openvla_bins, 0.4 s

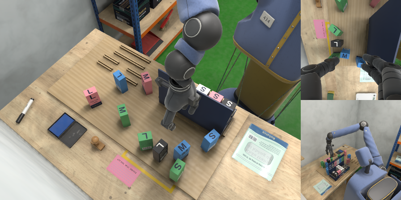R 100 55 829, 10 54 84, 65 -67 35, 65, tips 0 -44 177, 15 43 178, -15 43 178. Base. Camera 1916, -5 -51 -86

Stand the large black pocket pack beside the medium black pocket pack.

84 185 166 128 129 128 109 128 128 128 128 128 128 128 128 128 128 128 128
